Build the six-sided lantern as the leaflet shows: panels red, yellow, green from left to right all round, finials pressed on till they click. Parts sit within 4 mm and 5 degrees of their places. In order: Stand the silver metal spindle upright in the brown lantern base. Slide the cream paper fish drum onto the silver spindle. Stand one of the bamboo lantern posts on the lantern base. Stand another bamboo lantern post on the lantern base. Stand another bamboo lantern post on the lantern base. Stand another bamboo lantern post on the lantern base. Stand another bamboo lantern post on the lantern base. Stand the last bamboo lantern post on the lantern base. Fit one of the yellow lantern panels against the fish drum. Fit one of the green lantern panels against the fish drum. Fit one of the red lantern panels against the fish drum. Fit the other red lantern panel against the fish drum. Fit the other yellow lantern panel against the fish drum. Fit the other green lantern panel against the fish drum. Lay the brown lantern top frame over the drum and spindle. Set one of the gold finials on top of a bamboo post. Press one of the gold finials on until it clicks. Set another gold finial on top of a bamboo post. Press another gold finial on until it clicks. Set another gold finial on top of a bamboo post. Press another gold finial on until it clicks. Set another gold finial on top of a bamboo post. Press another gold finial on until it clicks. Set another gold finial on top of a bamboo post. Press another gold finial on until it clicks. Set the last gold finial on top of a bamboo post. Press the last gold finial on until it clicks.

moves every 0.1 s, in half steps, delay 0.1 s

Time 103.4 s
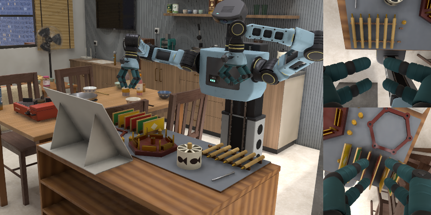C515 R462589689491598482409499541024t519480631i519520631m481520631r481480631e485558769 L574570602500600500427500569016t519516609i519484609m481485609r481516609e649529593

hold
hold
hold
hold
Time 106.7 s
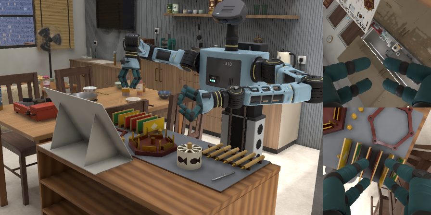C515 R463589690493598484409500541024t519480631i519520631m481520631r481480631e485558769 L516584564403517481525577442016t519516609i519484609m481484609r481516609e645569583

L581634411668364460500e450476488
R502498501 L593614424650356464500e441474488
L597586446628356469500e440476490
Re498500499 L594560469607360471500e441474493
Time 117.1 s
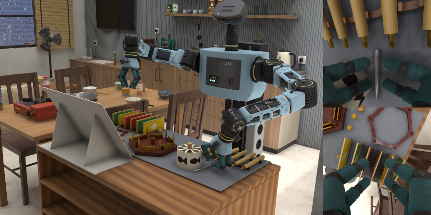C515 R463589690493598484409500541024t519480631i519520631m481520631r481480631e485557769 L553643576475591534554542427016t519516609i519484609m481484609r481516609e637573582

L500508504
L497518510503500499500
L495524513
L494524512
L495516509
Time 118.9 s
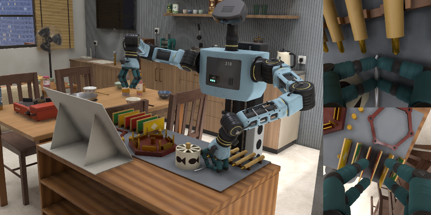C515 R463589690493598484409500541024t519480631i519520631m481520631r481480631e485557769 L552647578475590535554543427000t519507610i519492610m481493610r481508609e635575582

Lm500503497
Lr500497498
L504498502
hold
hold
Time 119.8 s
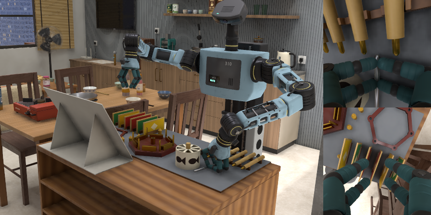C515 R463589690493598484409500541024t519480631i519520631m481520631r481480631e485557769 L552647578475590535554543428000t519508608i519493608m481493609r481508608e635575582

L501496503i500506496r500494495
L501490503t500496497m500507495
L502482501i500507495r500493494
L502474501t500495497m500508494r500492494
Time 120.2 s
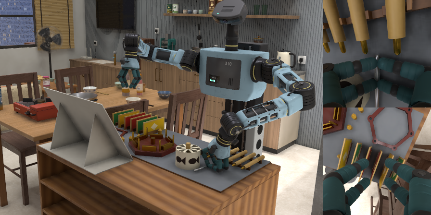C515 R463589690493599484409500541024t519480631i519520631m481520631r481480631e485557769 L552647579475590535554543428000t519508608i519493609m481493609r481508608e635575582

L502470501t500495496i500508494m500509493
hold
L502488501t500494496i500509493r500491493
Lm500510492r500490492
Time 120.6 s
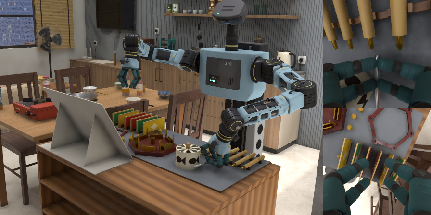C515 R463589690493598484409500541024t519480631i519520631m481520631r481480631e485557769 L552643578475590535554543428000t519507608i519493609m481493609r481508608e636573582

Lt500493495i500510492m500511491r500490491
L502498501
Lt500493494i500511491m500512490r500489490
L502494501
L502484501t500492494i500512490m500513489r500488489
L501470503
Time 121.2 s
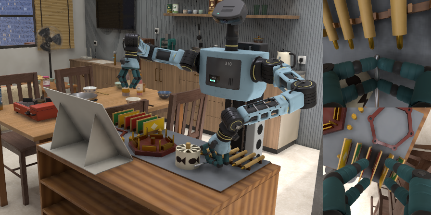C515 R463589690493598484409500541024t519480631i519520631m481520631r481480631e485557769 L552642578475590535554543428000t519507608i519493609m481493609r481507608e636573582

L499454502497498501500t500492493i500513488m500514487r500487488e504478497
L494438508497492501500
L488420514496480498500t500491492i500514487m500515486r500486487
L481414524496470498500
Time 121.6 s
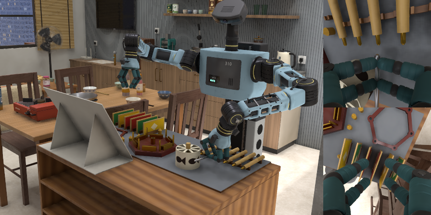C515 R463589690493599484409500541024t519480631i519520631m481520631r481480631e485557769 L552636579475591533555542428000t519507608i519493609m481493609r481507608e638570582

L477422528496460496500t500490492i500515486m500516485r500485486
L473438531496456494500
L469452529498454495500
L467466530498454495500
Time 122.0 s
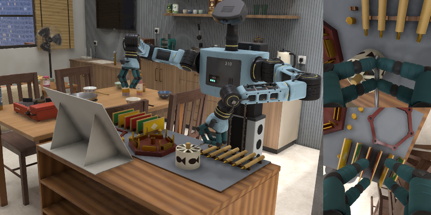C515 R463589690493599484409500541024t519480631i519520631m481520631r481480631e485557769 L548623583471592525570538440000t519507608i519493609m481493609r481507608e639566581

L465480529498452495500e473482495
L465488529501452494500e467484494
L465494529501452494500e462486496
L467494530501452494500e459488497
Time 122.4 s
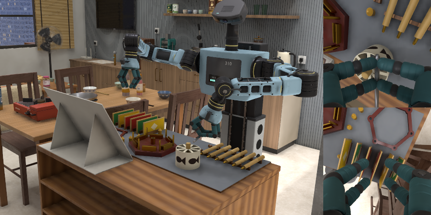C515 R463589690493599484409500541024t519480631i519520631m481520631r481480631e485557769 L541619587469594516585535461000t519507608i519493609m481493609r481507608e635563581

L469496529499452493500
L471494530498452495500
L473494531498454495500
L476494530498454495500t500491493i500516485m500517484
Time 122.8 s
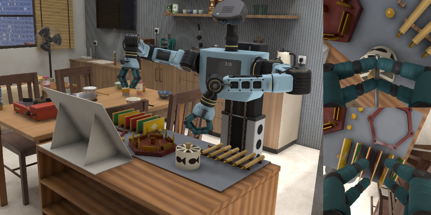C515 R463589690493599484409500541024t519480631i519520631m481520631r481480631e485558769 L536618592470595507594531487000t519507608i519493609m481493609r481507608e629561580

L477496531499452493500
L479496532499452493500
L481494533501452494500
L481494533501452494500
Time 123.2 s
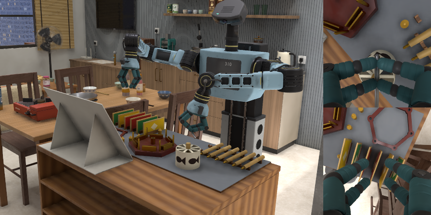C515 R463589690493599484409500541024t519480631i519520631m481520631r481480631e485558769 L531617597473596498595527513000t519507608i519493609m481493609r481507608e621559581

L483494534501452494500e448486510
L482496531501452494500e447488511
L482500531503452495500e448486514
L481502529504452496500e450492515
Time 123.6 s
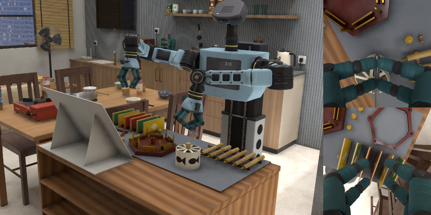C515 R463589690493598484409500541024t519480631i519520631m481520631r481480631e485557769 L528617602479597491589523540000t519507608i519493609m481493609r481507608e612557582

L478504525504454496500e453500514
L478504525506454496500e452502516
L477506524506452496500
L477506524508452497500
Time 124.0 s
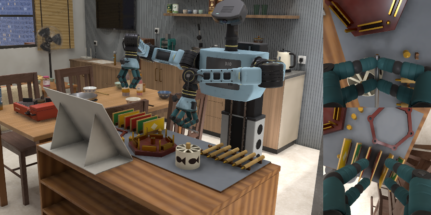C515 R463589690493598484409500541024t519480631i519520631m481520631r481480631e485557769 L524617607485598489575519563000t519507608i519493609m481493609r481507608e604556585

L476506526507452499500i500516484m500517482
L477506528507454499500
L477506528505454498500
L477504528506454496500
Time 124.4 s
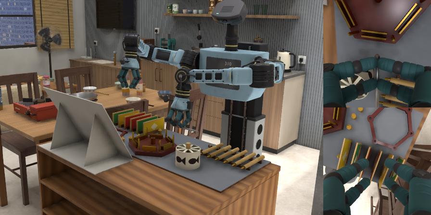C515 R463589690493598484409500541024t519480631i519520631m481520631r481480631e485557769 L520619611489599490554515583000t519507608i519493609m481493609r481507608e596557588

L476504530508452497500
L475504532508452497500
L474504534507452499500e456502529
L472504533505452498500
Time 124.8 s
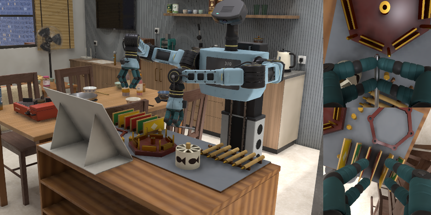C515 R463589690493598484409500541024t519480631i519520631m481520631r481480631e485557769 L515620616495599492529510595000t519507608i519493609m481493609r481507608e589559592

L471504535505454498500
L471510535508454497500
L473520536508454497500
L474536534507454499500
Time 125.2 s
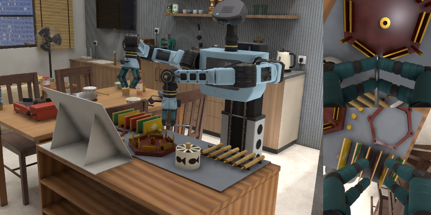C515 R463589690493598484409500541024t519480631i519520631m481520631r481480631e485558769 L510621622498600494502506600000t519507608i519493609m481493609r481507608e582559597

L476556530506456501500
L477566527506462501500
L483564520504470502500
L491548513504480502500t500491494r500485487
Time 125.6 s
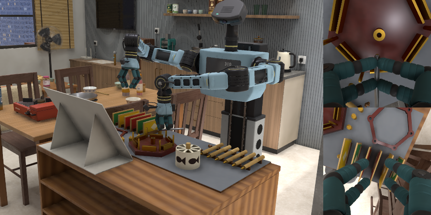C515 R463589690493598484409500541024t519480631i519520631m481520631r481480631e485558769 L505629627501600498476502597000t519507608i519493609m481493609r481507608e577565603

hold
L502510501
hold
hold
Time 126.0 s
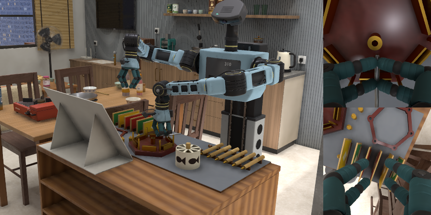C515 R463589690493598484409500541024t519480631i519520631m481520631r481480631e485558769 L504635629500600500468500595000t519507608i519493609m481493609r481507608e576569604

hold
L505506498500498500500
L506512496e496500503
L506516496
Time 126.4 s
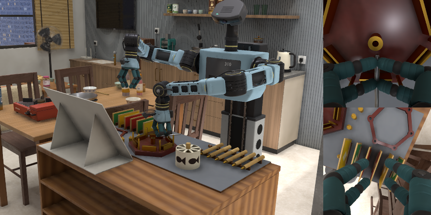C515 R463589690493598484409500541024t519480631i519520631m481520631r481480631e485558769 L504636629500600500467500594000t519507608i519493609m481493609r481507608e576569604

L504514497
L504510500
hold
hold
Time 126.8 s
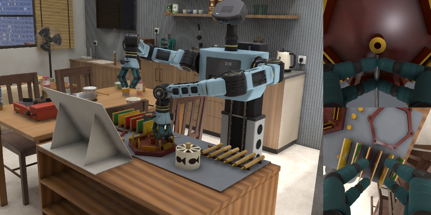C515 R463589690493598484409500541024t519480631i519520631m481520631r481480631e485557769 L504638628500600500467500594000t519507608i519493609m481493609r481507608e576569604

Lt500496497i500509492m500510491r500492494
Lt500500499i500500501m500500501r500500501
Lt500502500i500498500m500498500r500502500
Lt500504500i500495500m500495500r500505500
Lt500508501i500491500m500490500r500509500
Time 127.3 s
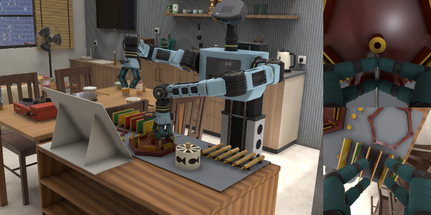C515 R463589690493598484409500541024t519480631i519520631m481520631r481480631e485557769 L504638628500600500467500594000t519508607i519493609m481493609r481508608e576569604

Lt500507501m500492500
Lt500505501r500505501
hold
L503502499
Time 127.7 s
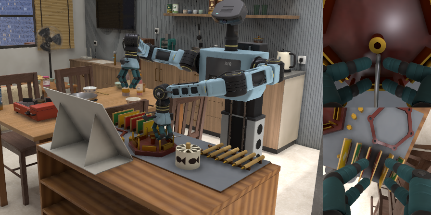C515 R463589690493598484409500541024t519480631i519520631m481520631r481480631e485557769 L504639628500600500467500594015t519515609i519485609m481484609r481516608e576569604

L500506500
L500508500
L502506501499502502500
hold
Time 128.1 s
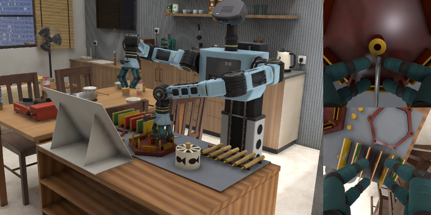C515 R463589690493598484409500541024t519480631i519520631m481520631r481480631e485557769 L504640628500600500467500594016t519516609i519484609m481483609r481516609e575570605

hold
L503498499500500500500
hold
hold
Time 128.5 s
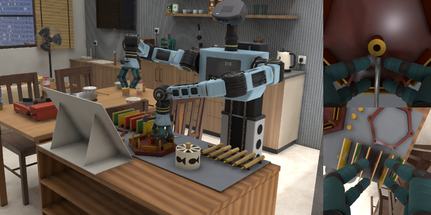C515 R463589690493598484409500541024t519480631i519520631m481520631r481480631e485557769 L504640628500600500468500595016t519516609i519484609m481483609r481516609e576570604

L504502502t500495500i500505500m500505500r500495500
hold
L504502500t500495500i500505500m500505500
L503500499t500495500i500505500m500505500r500495500
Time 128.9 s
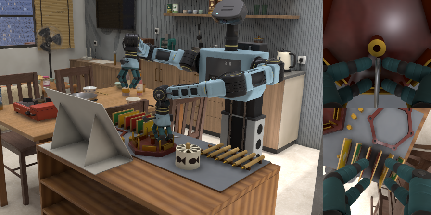C515 R463589690493598484409500541024t519480631i519520631m481520631r481480631e485557769 L504640628500600500467500595010t519513609i519487609m481486609r481513609e576570605

L503500499t500495500i500505500m500505500r500495500
Lt500501500i500500499m500503500r500500501
Lt500498497i500505496m500504496r500497497
L503496499t500495495i500509492m500508493r500492493
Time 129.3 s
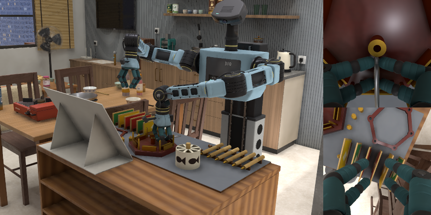C515 R463589690493598484409500541024t519480631i519520631m481520631r481480631e485557769 L504640628500600500467500595004t519510610i519489610m481490610r481510610e576570605

L502484501t500492494i500512491m500511491r500489491
L502468501499500502500
L498440499497500510500i500510493
L491418495494500517500t500494496m500509493
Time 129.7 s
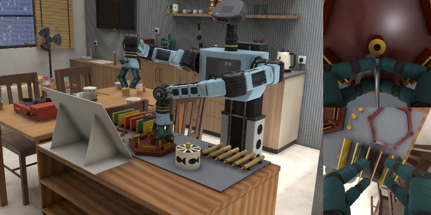C515 R463589690493599484409500541024t519480631i519520631m481520631r481480631e485557769 L504638628500600500467500595002t519509608i519491608m481491608r481509608e576569604

L483408489490502529500
L475414487488502537500e527452473
L469428486487502543500
L466444487486502545500
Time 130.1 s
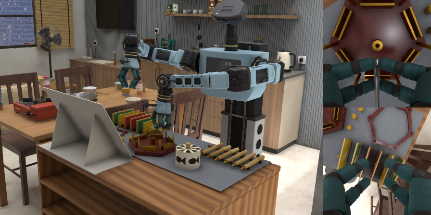C515 R463589690493598484409500541024t519480631i519520631m481520631r481480631e485557769 L501625627485599495468500595002t519509608i519491608m481491608r481509608e579562600

L466458487486502545500
L466466487485502546500
L468472488485502546500
L471476490485502546500
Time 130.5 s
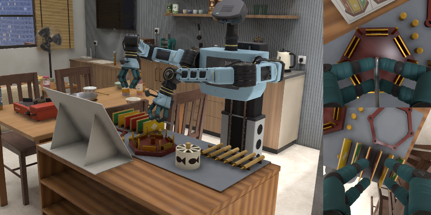C515 R463589690493598484409500541024t519480631i519520631m481520631r481480631e485557769 L494616624460591487469500595002t519509608i519491608m481491608r481509608e583558596

L473478491485502546500
L477478493485502546500
Re499502497 L480478495485502546500e522540484
L484478496486502545500e523564485
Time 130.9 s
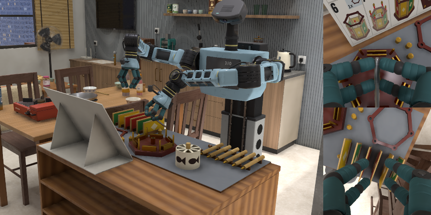C515 R463589690493598484409500541024t519480631i519520631m481520631r481480631e486557769 L488612623438576480470500595002t519509608i519491608m481491608r481509608e587559594

L490478497486502545500e526588489
L495478497485502546500e530598493
L501482498485500548500e535600498
L506484501485500548500e541604503
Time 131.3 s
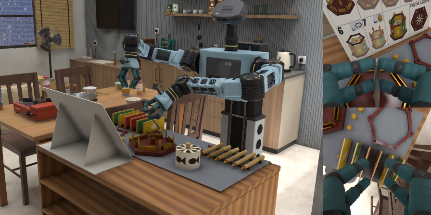C515 R463589690493598484409500541024t519480631i519520631m481520631r481480631e485557769 L485608622420555476471500596002t519509608i519491608m481491608r481509608e591571591

L512486504485500548500e543608513
L516490504485502546500e550612521
L524492506485502546500e554606527
L528494507485500546500e555598533
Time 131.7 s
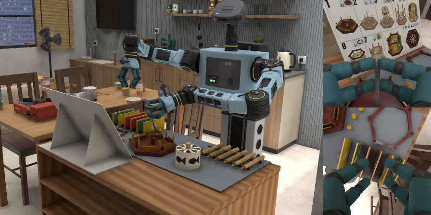C515 R463589690493598484409500541024t519480631i519520631m481520631r481480631e485557769 L485605623408530474472500596002t519509608i519491608m481491608r481509608e598589593

L529500508488500541500e551588537
L528512507490500533500e548582542
L520528505493500523500e541572543
L513538502e532560543
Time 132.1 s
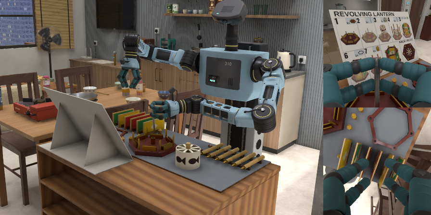C515 R463589690493598484409500541024t519480631i519520631m481520631r481480631e485557769 L489604624404506473473500596002t519509608i519491608m481491608r481509608e607604598

L507532499e520540531
hold
L504508500
hold
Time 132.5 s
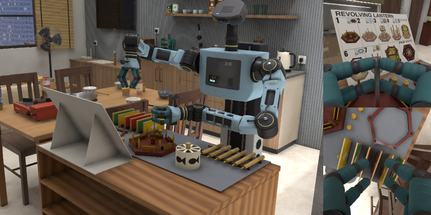C515 R463589690493598484409500541024t519480631i519520631m481520631r481480631e485557769 L490609624404500473473500596002t519509608i519491608m481491608r481509608e611611603

hold
hold
L499496497498500504500e500506509
L496496496497500505500e501512516
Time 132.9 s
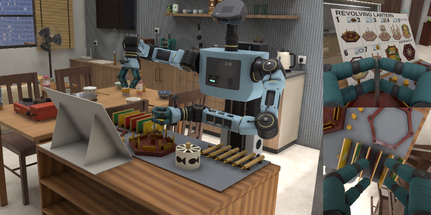C515 R463589690493598484409500541024t519480631i519520631m481520631r481480631e485557769 L490610624404500473473500596002t519509608i519491608m481491608r481509608e611612604

L496496496497500505500e500512513
hold
hold
hold
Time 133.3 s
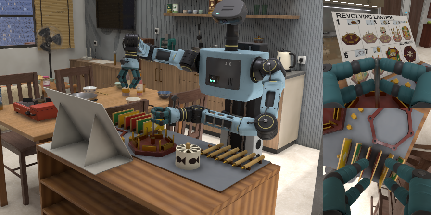C515 R463589690493598484409500541024t519480631i519520631m481520631r481480631e485557769 L489609623404497473473501596002t519509608i519491608m481491608r481509608e612613605

L502500501
L502502501499500502500e503510513
L502508501e506516519
L502516501e508522524
L503524499e510526530
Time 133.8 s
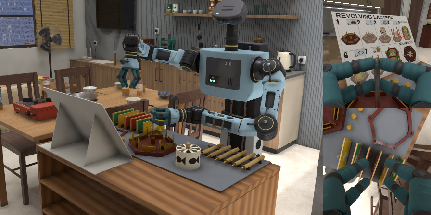C515 R463589690493598484409500541024t519480631i519520631m481520631r481480631e485557769 L489610624404497473473501596002t519509608i519491608m481491608r481509608e612615607

L503532499m500508494r500490491e513530536
L503538499e514532543
L503546499e515532546
L503528499t500495498i500507495m500508495r500494497e511522532
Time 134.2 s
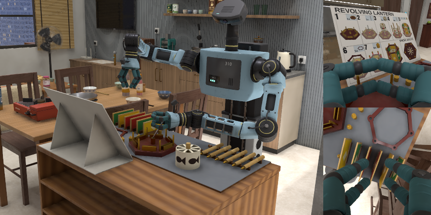C515 R463589690493598484409500541024t519480631i519520631m481520631r481480631e485557769 L489615623404497473473501596000t519506606i519495606m481494606r481505604e614619612

Le506512519
hold
Lt500495497i500508495m500508495r500492496
hold
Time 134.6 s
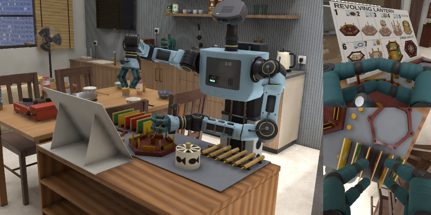C515 R463589690493598484409500541024t519480631i519520631m481520631r481480631e485557769 L489618623404496473473501596000t519505607i519495606m481495606r481506606e616622616

hold
Lt500496498i500506496m500506496r500495497
Lt500500501i500501499m500501499r500500501
L503496499t500502501i500499501m500499500r500502501
L503486499m500499500
L503478499e499500502
L504480502t500499499m500501499e498502504
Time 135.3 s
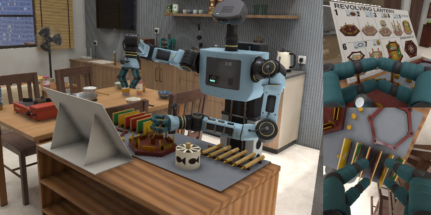C515 R463589690493598484409500541024t519480631i519520631m481520631r481480631e485557769 L489617623404496473473501596000t519507608i519493608m481493608r481507608e616622616

L504488502t500496497i500505496m500505496r500495496
Lt500493495i500509492m500509492r500491493
Lt500494496i500509493m500509493
Lt500498499i500503498m500503498r500497498
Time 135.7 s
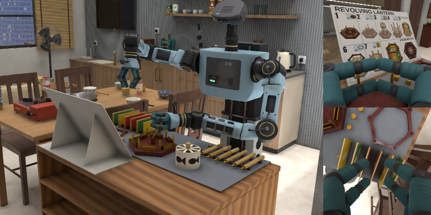C515 R463589690493598484409500541024t519480631i519520631m481520631r481480631e485557769 L489615624404497473473501596000t519506607i519495607m481494606r481505606e616622617

Lt500502501i500499501m500499501r500502501
L500490500497504501500t500504501i500497501m500497501r500504501e499500502
L495480502494510504500t500507502i500493502m500493502r500507502e498500504
L487462504488518505500t500510502i500489502m500490502r500510502e496498498
L481446506482526509500t500508501m500491501e492494489
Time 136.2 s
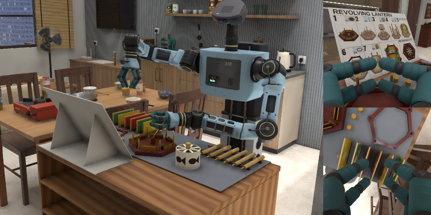C515 R463589690493598484409500541024t519480631i519520631m481520631r481480631e485557769 L488613624403495476476503597005t519511609i519490608m481490608r481510608e616622617

L480434508477534511500i500494500e488486478
L482430509476538512500e488478467
L487430512476540512500e486468457
L491432513475540514500t500499500i500501500m500501500
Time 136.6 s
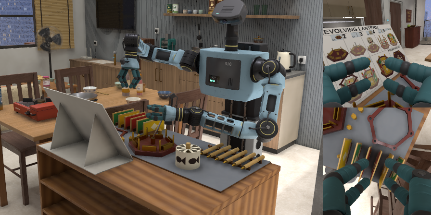C515 R463589690493598484409500541024t519480631i519520631m481520631r481480631e485557769 L484603626401488496494514599019t519518609i519483609m481483609r481517609e614620614

L495434513475540514500i500501500m500501500r500499500
L500438513475540514500
L505440512474540511500t500499500
L508444511474538511500
